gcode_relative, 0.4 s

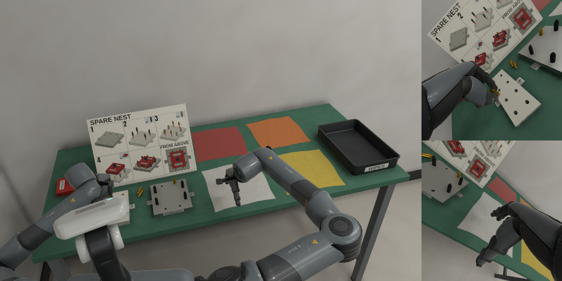R 571 -265 921, 0 0 -100, 99 17 0, 96, tips 17 -13 122, 29 106 123, 6 107 125, -18 107 121. L 586 209 916, 0 0 -100, -100 -1 0, 0, tips 16 -35 123, 24 -57 125, 6 -45 64, -14 -42 57. Base. Camera -315 -205 1778, 82 1 -58, -3 -100 -6

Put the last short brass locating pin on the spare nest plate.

T2 G91 G1 X25.7 Y-36.6 Z5.3 A0.1 B0.3 C1.9 S0.0
